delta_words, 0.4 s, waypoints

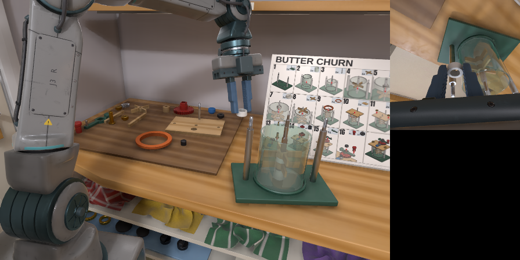R 111 213 594, 11 95 -31, 94 -1 33, 24. Base. Camera 390, 0 42 91, 100 0 0

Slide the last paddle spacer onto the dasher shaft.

R right 88 up 33 near 50 cw 22 close 24 B500500500
